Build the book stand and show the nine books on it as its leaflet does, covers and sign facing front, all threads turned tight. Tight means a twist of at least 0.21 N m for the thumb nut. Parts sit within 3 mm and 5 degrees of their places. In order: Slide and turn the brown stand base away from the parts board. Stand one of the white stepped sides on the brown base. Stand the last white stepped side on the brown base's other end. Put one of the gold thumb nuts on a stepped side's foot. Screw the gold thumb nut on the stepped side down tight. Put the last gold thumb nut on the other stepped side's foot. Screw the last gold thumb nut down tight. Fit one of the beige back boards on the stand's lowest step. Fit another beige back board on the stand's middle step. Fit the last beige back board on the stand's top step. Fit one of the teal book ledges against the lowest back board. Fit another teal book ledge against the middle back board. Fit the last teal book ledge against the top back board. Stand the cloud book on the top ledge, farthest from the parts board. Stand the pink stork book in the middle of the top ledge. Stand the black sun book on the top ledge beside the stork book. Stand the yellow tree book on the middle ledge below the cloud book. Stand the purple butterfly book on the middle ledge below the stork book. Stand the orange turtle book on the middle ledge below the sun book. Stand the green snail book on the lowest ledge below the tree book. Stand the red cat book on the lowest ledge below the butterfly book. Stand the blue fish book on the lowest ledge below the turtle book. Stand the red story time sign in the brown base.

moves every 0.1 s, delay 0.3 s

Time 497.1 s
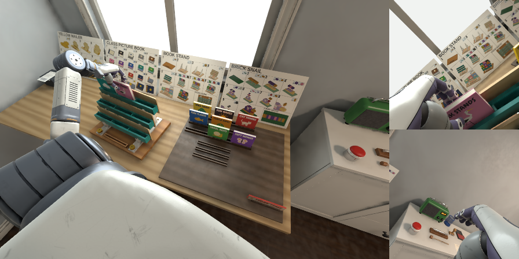C552 R651593267531585543549447569096t515488623i521606624m504606625r487607622l472604602e607582150 L411616409509598515454518413021t515472624i523436625m506435625r490460560l479460555e405604307 E537552

Lr500500502l500500502
L500498500
L500489500
L501479500l501500501
L502471500
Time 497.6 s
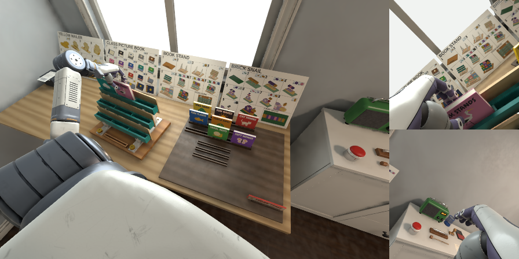C552 R651593267531585543549447569096t515488623i521606624m504606625r487607622l472604602e607582150 L411616409509598515454518413020t515471624i523436625m506436625r490460566l478460558e405604307 E537552

L506470500
L517473500l500501501
L530481500500499500500t500503500i500498500m500498500
L544495500500498500500
